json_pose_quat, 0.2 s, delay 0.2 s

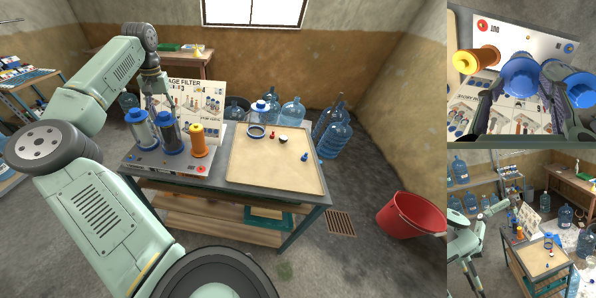R 798 152 216, 0 0 -100, 9 100 0, 65. Camera 237 -10 557, 70 -9 -70, -12 -99 0
{"arm": {"position": [0.798, 0.152, 0.216], "rotation": [0.002, 0.045, 0.999, -0.001], "gripper": 0.065}}

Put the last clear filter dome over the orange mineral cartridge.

{"arm": {"position": [0.798, 0.152, 0.219], "rotation": [0.002, -0.294, 0.956, 0.000]}}
